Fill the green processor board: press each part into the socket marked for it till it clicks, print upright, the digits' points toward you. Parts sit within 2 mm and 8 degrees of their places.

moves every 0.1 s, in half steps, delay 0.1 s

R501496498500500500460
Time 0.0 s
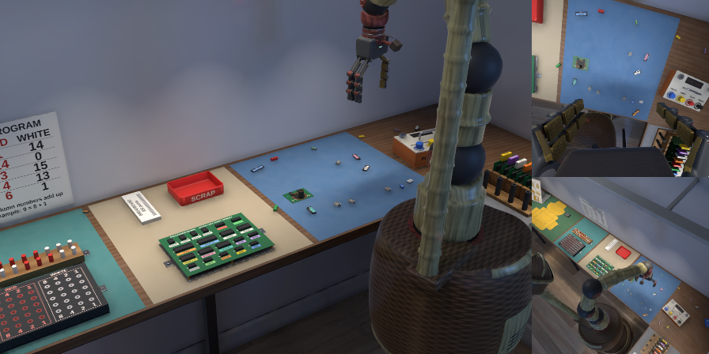C530 R576677678500600500568500573132e604565586

R489506491500494500460
R469522481500484500460
R446540465500468500500
R428552455500452500500
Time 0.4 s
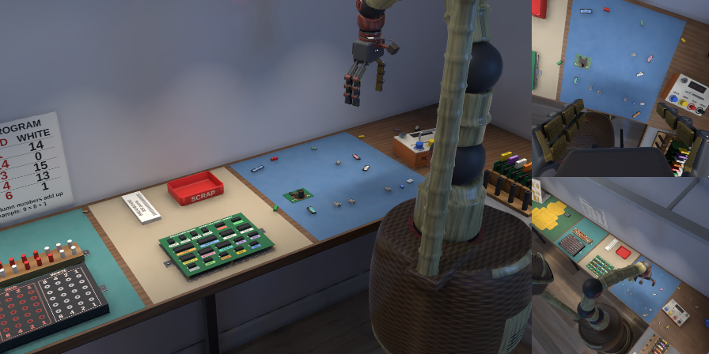C530 R572680676501600500563500578131e603565586

R420560449500440503460
R419562451500432503460
R421558452500426503460
R424558454499424502460
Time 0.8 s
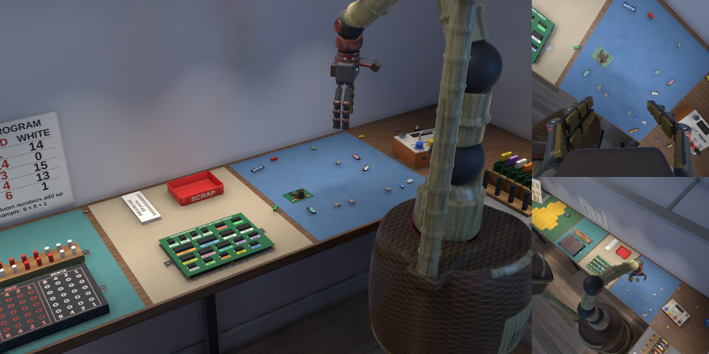C530 R556692667501600500525500597100e598567588

R427556454499424502460
R428556455499424502460
R428552455500422503460
R430554457500422503460
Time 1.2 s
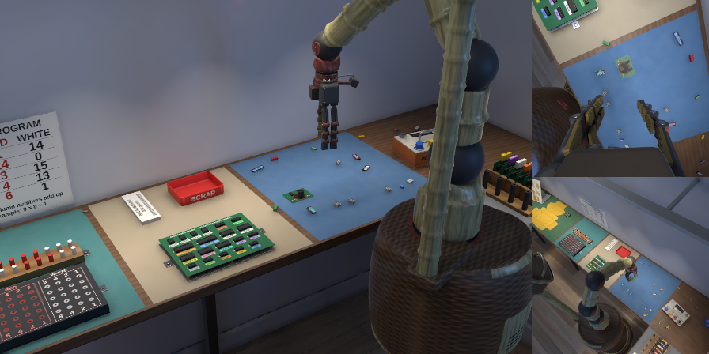C530 R541704658501600500473500596064e591570591

R430554457500424503463
R427556457498424503500
R424556457498426503500
R424562457500428503500
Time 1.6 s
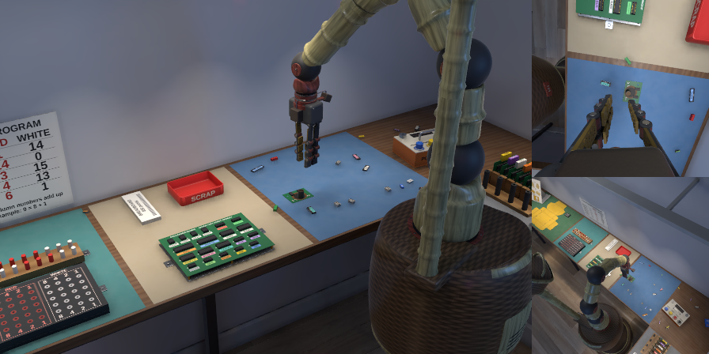C530 R526716649501600500428501569027e581574595

R427564457500432503500
R433566459500440503500
R445564466499454502500
R459562475500470503500
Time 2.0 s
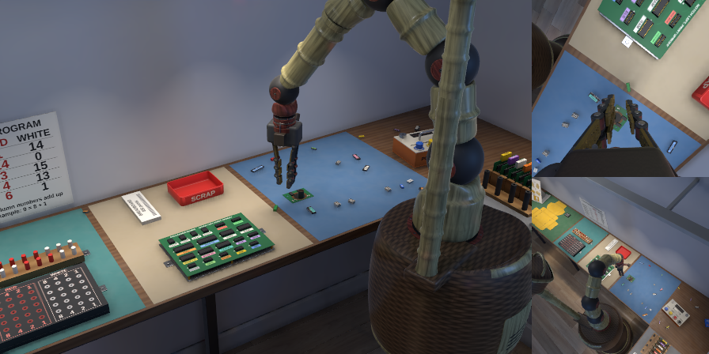C530 R511729641501600500405501531022e568581598

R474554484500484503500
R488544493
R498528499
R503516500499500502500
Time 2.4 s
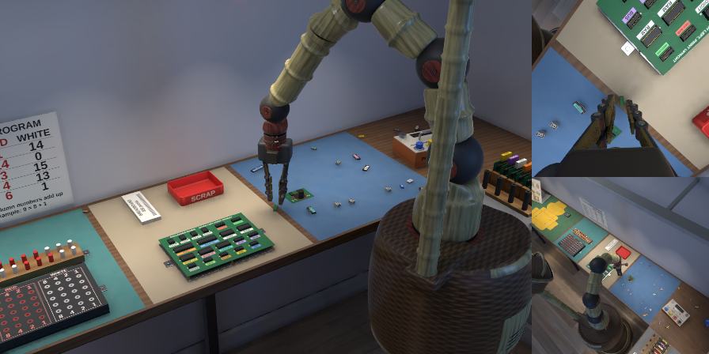C530 R506740638501600500402501521022e559587600

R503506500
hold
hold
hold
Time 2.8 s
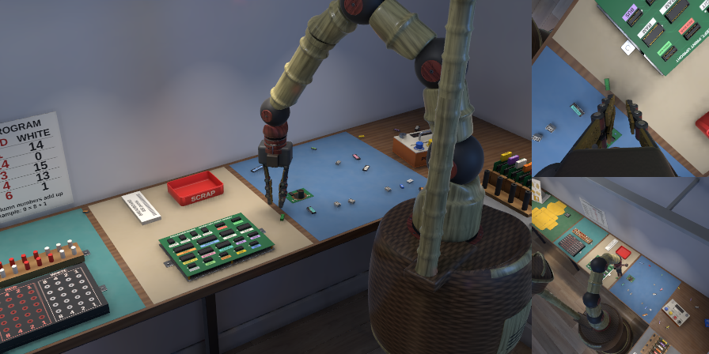C530 R506742638500600500402500521022e558589601

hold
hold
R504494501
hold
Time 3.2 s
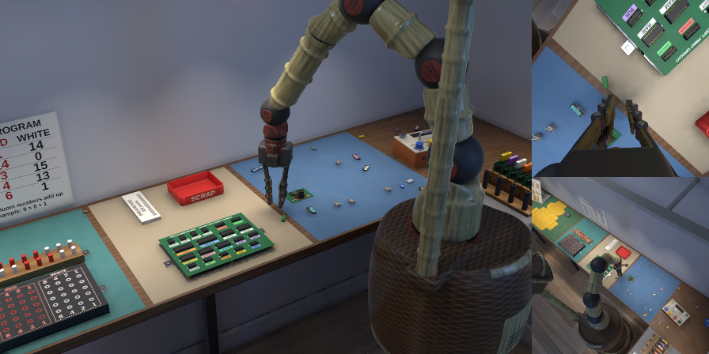C530 R506742638500600500402500521022e558589601

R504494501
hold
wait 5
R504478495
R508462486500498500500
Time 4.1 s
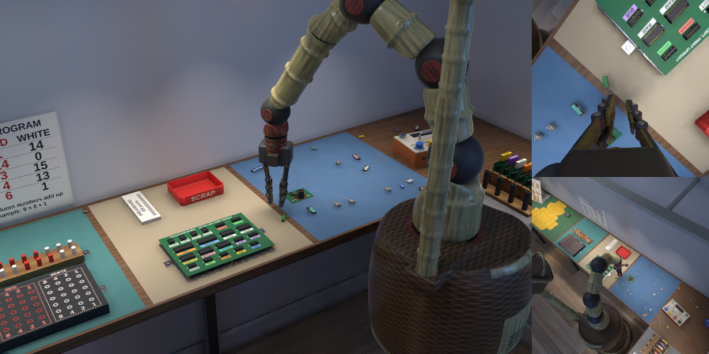C530 R506741638500600500402500521022e558588601

R518462461502490501500
R531482435500486500500
R530502434500488500500
R522516451499494502500
